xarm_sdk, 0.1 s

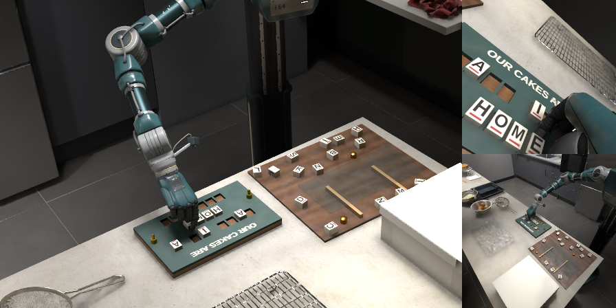R 514 -441 37, 1 0 -100, 96 27 1, 12, tips 16 28 124, 15 67 126, 6 45 63, -10 42 56, -22 42 51. Base. Camera 1990 -693 1268, -80 21 -57, 30 95 -7
arm.set_servo_cartesian([514.4, -440.6, 37.0, 179.4, 0.2, 105.7])
arm.set_gripper_position(109)
arm.move_thumb(15.5, 28.4, 124.4)
arm.move_index(15.2, 66.9, 125.7)
arm.move_middle(6.4, 44.5, 62.8)
arm.move_ring(-9.8, 42.0, 56.2)
arm.move_little(-21.8, 41.9, 50.6)
base.move(0.0, 0.0, 0.0)

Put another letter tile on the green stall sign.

arm.set_servo_cartesian([513.9, -439.8, 36.8, 179.4, 0.2, 105.8])
arm.set_gripper_position(121)
arm.move_thumb(15.5, 26.8, 124.4)
arm.move_index(15.2, 68.4, 125.6)
arm.move_middle(6.4, 44.6, 62.7)
arm.move_ring(-9.9, 41.8, 56.4)
arm.move_little(-21.4, 41.9, 50.5)
base.move(-0.2, -0.1, 0.0)
